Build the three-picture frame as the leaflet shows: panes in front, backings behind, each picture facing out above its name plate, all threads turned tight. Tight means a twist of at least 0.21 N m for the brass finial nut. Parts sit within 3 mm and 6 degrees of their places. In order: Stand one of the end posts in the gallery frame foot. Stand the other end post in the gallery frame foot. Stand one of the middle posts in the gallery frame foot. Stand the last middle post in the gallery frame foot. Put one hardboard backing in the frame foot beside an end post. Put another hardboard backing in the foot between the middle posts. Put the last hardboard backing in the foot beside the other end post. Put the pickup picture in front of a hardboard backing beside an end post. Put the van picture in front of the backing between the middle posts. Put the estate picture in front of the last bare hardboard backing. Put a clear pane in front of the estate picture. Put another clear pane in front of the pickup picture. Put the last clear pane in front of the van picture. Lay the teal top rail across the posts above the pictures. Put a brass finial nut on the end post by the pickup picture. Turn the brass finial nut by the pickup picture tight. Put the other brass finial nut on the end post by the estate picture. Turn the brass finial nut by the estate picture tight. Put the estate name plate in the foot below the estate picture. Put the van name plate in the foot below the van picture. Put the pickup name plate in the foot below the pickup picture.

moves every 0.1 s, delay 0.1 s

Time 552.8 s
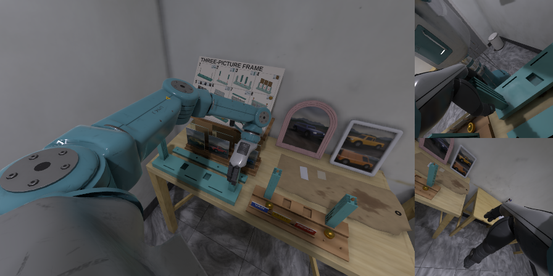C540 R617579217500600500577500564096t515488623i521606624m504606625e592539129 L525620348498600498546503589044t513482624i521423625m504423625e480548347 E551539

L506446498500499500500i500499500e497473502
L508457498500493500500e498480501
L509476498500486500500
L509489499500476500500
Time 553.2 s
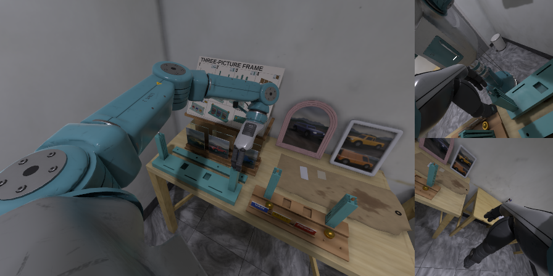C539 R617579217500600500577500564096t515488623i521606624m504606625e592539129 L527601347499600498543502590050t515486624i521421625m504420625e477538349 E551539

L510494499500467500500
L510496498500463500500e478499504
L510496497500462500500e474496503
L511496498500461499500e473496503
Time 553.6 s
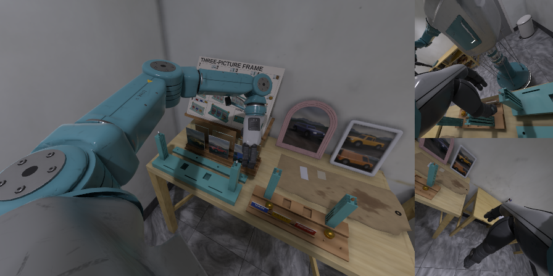C540 R617579217500600500577500564096t515488623i521606624m504606625e592539129 L531597346499600498501502600050t515486624i521421625m504420625e471537349 E551539

L512498498500461499500e471496501
L513499497500461500500
L514499497500461500500
L514500497500461499500
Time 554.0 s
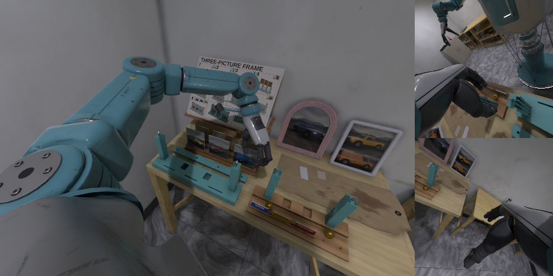C540 R617579217500600500577500564096t515488623i521606624m504606625e592539129 L537597345500600499448501585050t515486624i521421625m504420625e460536350 E551539

L514500497501462499500e481491498
L515500497501462500500e488487498
L515500497500462500500e494484498
L514500496500464499500
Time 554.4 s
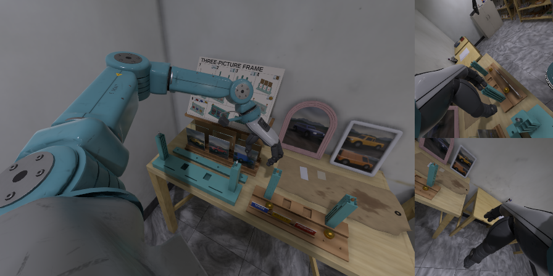C539 R617579217500600500577500564096t515488623i521606624m504606625e592539129 L543597344500600500410500545050t515486624i521421625m504420625e453533349 E551539

L513499496500466499500e504485498
L513501496500467500500e508499501
Re500503500 L514501497500467500500e511511503
L515501498500465500500e517512502
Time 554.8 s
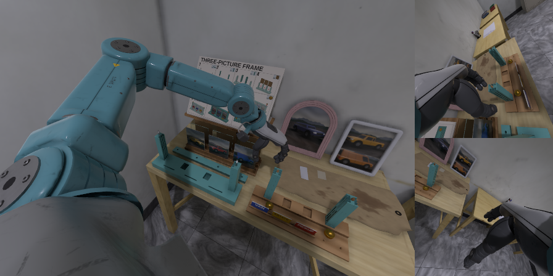C539 R617579217500600500577500564096t515488623i521606624m504606625e592539129 L548596343500600500400500496050t515486624i521421625m504420625e455527349 E551539

L514501498500462500500e527505501
L513503498500461500500e532502500
L512505498500461500500e539501497
L511505498500463500500e540499495
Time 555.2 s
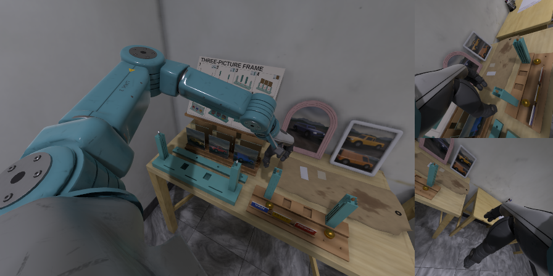C539 R617579217500600500577500564096t515488623i521606624m504606625e592539129 L554597342500600500415500447050t515486624i521421625m504420625e465530350 E551539

L508504498501468500500
L506507499501477500500
L507514499500488500500
L506518499
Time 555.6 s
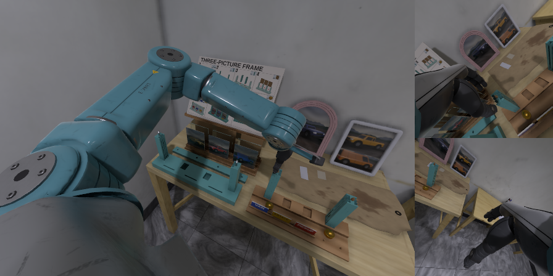C539 R617579217500600500577500564096t515488623i521606624m504606625e592539129 L557599341500600500447500415050t515486624i521421625m504420625e479531348 E551539

L503512499500499500500
hold
hold
L500510500
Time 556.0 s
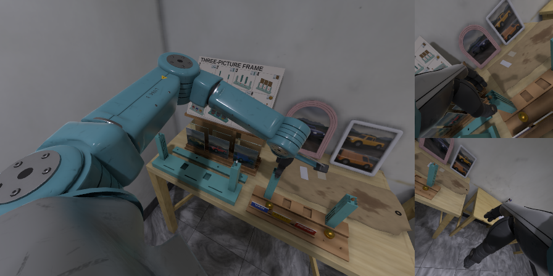C539 R617579217500600500577500564096t515488623i521606624m504606625e592539129 L559604341500600500451500413050t515486624i521421625m504420625e482534347 E551539

L500521500
L500529500
L500530500e507513498
L500526500
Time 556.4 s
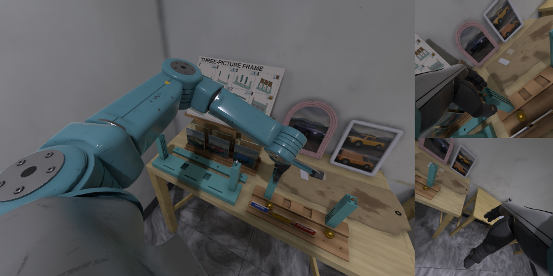C540 R617579217500600500577500564096t515488623i521606624m504606625e592539129 L559611341500600500451500413050t515486624i521421625m504420625e483538347 E551539

L500518500
L500510500
L500504500
hold
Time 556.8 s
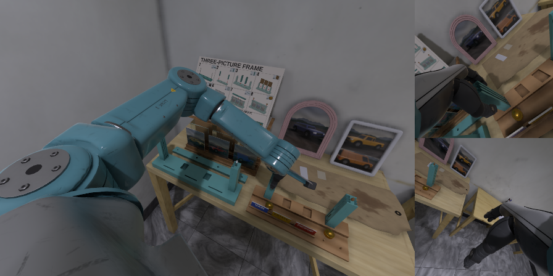C540 R617579217500600500577500564096t515488623i521606624m504606625e592539129 L559620341500600500451500413050t515486624i521421625m504420625e485542346 E551539

hold
Lt501493500i500508500m500507500
Lt500489501i502506501m499506502
Lt501482499i502512498m500512497
Lt503477494i501512497m500512496
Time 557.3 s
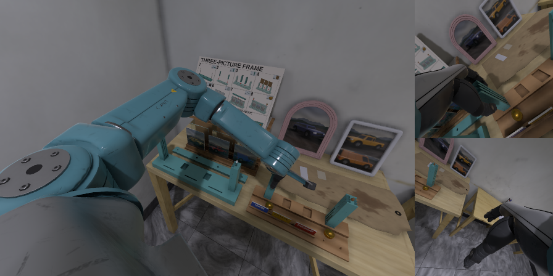C539 R617579217500600500577500564096t515488623i521606624m504606625e592539129 L559620341500600500451500413040t516481624i521426626m504425625e485542346 E551539

Lt503477493i500512497m501511496
Lt502477492i501512497m501511496
Lt501477492
Lt500477492
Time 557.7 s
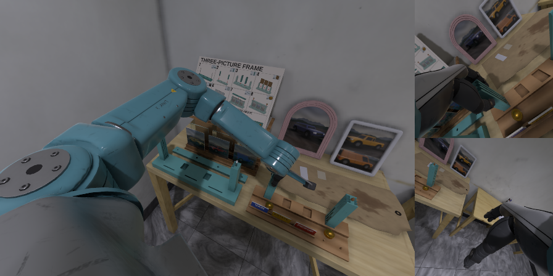C540 R617579217500600500577500564096t515488623i521606624m504606625e592539129 L559620341500600500451500413028t517473624i524430625m504430624e485542346 E551539

hold
hold
L500486500
L497473502
